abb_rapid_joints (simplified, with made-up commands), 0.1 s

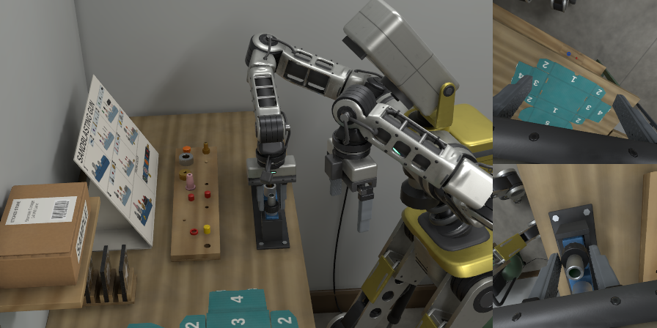R joints 112 39 -108 120 -76 79 1, 359 -125 96, 0 0 -100, 97 -24 0, 39. L joints 147 52 -107 95 128 -115 47, 350 270 355, 0 0 -100, 0 100 0, 110. Torso joints 375. Camera 891 1368 1244, -25 -80 -55, -95 32 -3
T_ROB_R: MoveAbsJ [112.4,39.3,-107.6,120.2,-76.4,79.1,0.5], v10, fine, tool0;
T_ROB_R: g_MoveTo 39.5;
T_ROB_L: MoveAbsJ [147.2,52.1,-107.3,95.5,128.0,-114.8,46.6], v10, fine, tool0;
T_ROB_L: g_MoveTo 110.0;
Set_torso [375.0];

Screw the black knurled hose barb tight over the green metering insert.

T_ROB_R: MoveAbsJ [112.5,39.3,-107.7,120.2,-76.3,79.0,1.0], v10, fine, tool0;
T_ROB_R: g_MoveTo 21.5;
